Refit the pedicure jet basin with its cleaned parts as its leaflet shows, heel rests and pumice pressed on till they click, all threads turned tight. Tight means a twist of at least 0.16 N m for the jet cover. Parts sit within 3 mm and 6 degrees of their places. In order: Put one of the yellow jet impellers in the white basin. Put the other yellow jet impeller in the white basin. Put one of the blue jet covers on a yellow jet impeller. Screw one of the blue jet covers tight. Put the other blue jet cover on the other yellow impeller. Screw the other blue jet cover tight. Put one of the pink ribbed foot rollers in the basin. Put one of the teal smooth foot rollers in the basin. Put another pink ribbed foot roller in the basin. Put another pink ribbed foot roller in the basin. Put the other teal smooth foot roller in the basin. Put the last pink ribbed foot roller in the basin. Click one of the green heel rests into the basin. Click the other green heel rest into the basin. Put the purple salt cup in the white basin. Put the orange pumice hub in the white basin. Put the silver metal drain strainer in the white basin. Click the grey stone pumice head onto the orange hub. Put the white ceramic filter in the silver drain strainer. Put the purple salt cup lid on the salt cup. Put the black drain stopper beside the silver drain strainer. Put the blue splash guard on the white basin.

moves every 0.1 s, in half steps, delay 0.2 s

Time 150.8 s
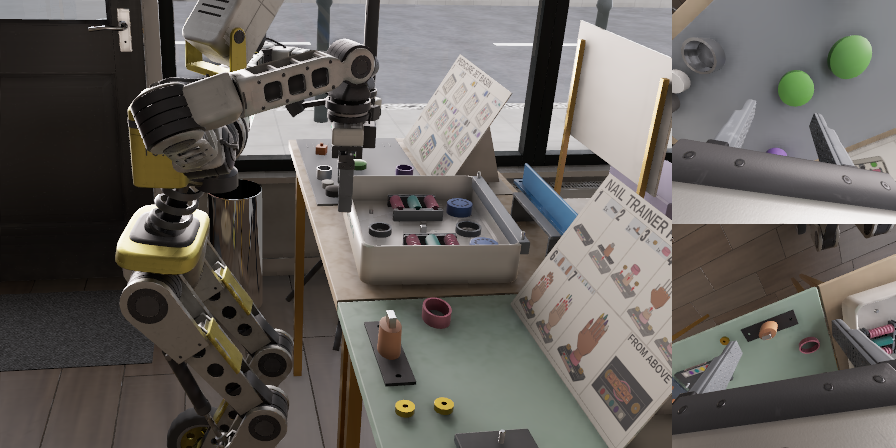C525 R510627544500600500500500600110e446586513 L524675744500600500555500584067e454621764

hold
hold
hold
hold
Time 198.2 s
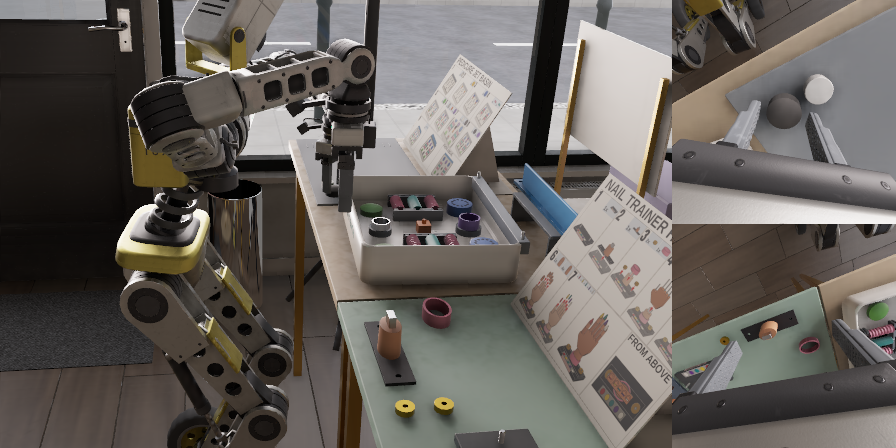C525 R510627544500600500500500600110e446586513 L507686696499600500551501586056e473628760

L500500500
L500500500501500499477
hold
L500500500500500500500
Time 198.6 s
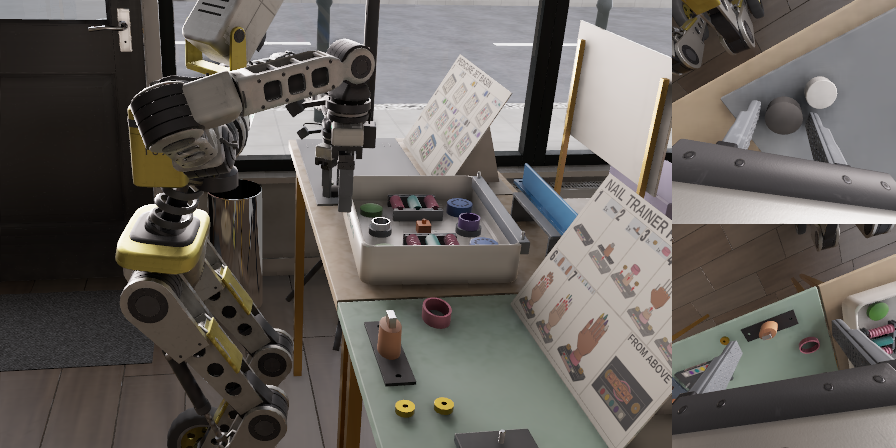C525 R510627544500600500500500600110e446586513 L507688696500600500551500586054e473628760

hold
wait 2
L501474499
L506444494
L513422484
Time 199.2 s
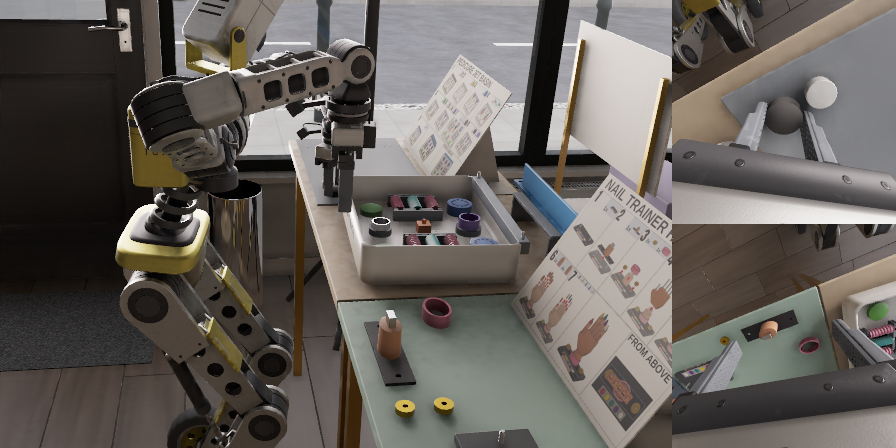C525 R510627544500600500500500600110e446586513 L507687696500600500551500586041e473627760

L521412473e548474480
L534416455e575474464
L548432438e592478450
L558456425
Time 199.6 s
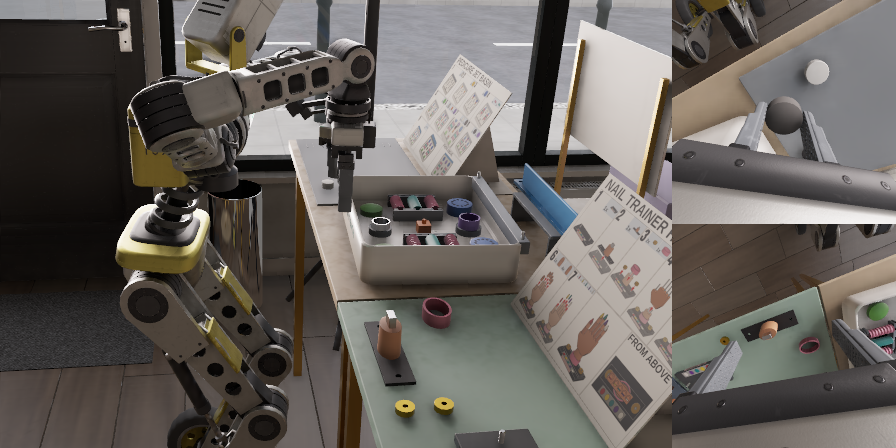C525 R510627544500600500500500600110e446585512 L511669692500600500551500586041e483623756

L565474418
L566494414
L568506412
L568514412
